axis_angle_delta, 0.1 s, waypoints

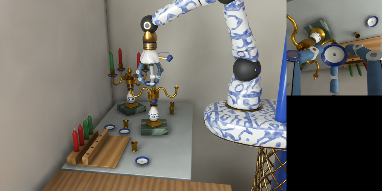R 470 52 1090, 1 -6 -100, 67 74 -4, 52, tips 0 -33 146, 29 17 146, -30 17 146. Base. Camera 258 1178 1395, 21 -93 -30, -98 -21 -3

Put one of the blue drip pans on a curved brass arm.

position: 0.0 -0.1 -2.9; rotation: 0.31 -0.95 -0.05 0.1; gripper: 3.8; thumb: 0.0 0.9 -0.2; index: -1.1 -0.7 -0.3; middle: 1.2 -0.7 -0.3
base: 0.0 0.0 0.0
